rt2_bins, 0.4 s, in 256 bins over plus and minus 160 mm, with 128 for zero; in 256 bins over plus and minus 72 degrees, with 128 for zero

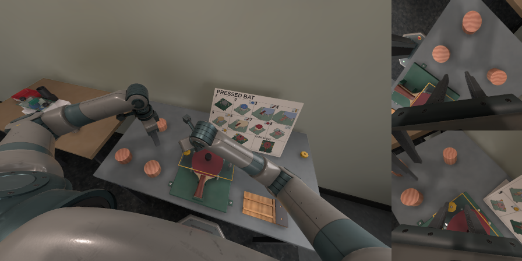R 475 159 963, 31 31 -90, 70 -72 -1, 49. L 446 329 986, 0 -1 -100, 67 75 -1, 51. Base. Camera 126 25 1564, 59 18 -79, 29 -96 0

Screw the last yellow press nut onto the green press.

0 148 54 122 126 135 109 151 137 66 117 129 128 153 153 128 128 128
